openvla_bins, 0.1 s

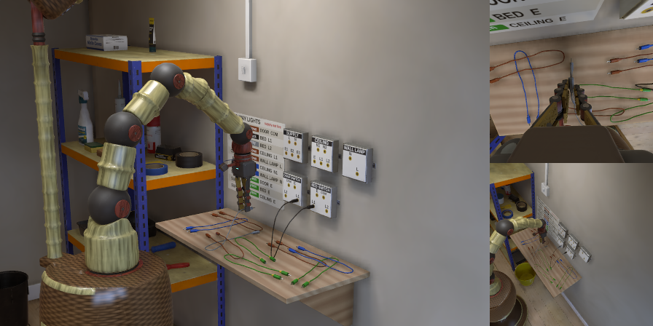R 3 160 2430, 6 96 27, 51 20 -84, 10. Base. Camera 854, 0 -97 -24

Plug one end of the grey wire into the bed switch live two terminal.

136 113 115 130 127 126 0 128 128 128
